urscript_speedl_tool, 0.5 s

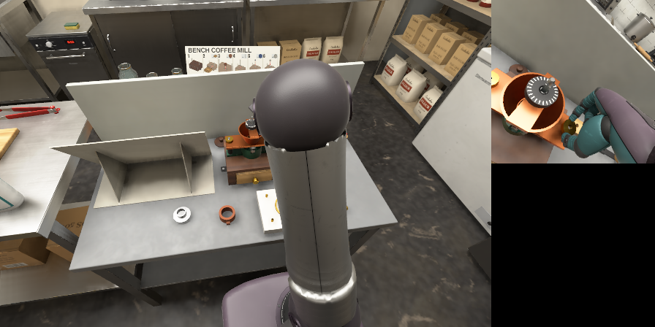R 97 547 605, 1 100 0, -14 0 99, 12, tips 16 26 124, 15 62 125, 7 45 63, -11 43 56, -22 42 51. Base. Head -9 50. Camera 1483, 0 77 64, 100 0 0

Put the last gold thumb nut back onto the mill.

speedl(in_tool([0.001, -0.001, 0.010, 0.00, 0.00, -0.02]), a=5)
rq_move(255)
set_thumb([-0.004, -0.029, 0.010])
set_index([-0.005, 0.028, 0.011])
set_middle([0.000, 0.000, 0.000])
set_ring([0.000, 0.000, 0.000])
set_little([0.000, 0.000, 0.000])
set_base([0.000, 0.000, 0.000])
set_head([0.00, 0.00])
